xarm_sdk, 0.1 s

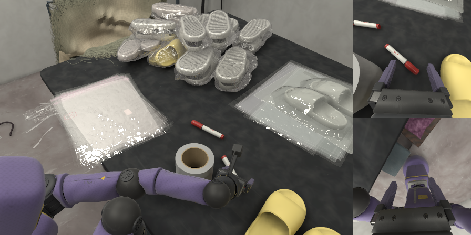R 394 15 135, 0 0 -100, 0 -100 0, 68. L 626 299 66, 38 73 -56, 89 -46 -1, 68. Camera 518 -190 744, -11 72 -69, 99 13 -1
right.set_servo_cartesian([393.8, 15.1, 135.2, 179.8, 0.1, 0.1])
right.set_gripper_position(850)
left.set_servo_cartesian([625.6, 299.2, 65.8, -179.4, -55.8, 61.8])
left.set_gripper_position(850)

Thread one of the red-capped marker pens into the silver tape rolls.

right.set_servo_cartesian([393.8, 15.1, 135.0, 179.8, 0.2, 0.1])
left.set_servo_cartesian([628.7, 306.0, 44.1, -179.7, -56.0, 61.8])
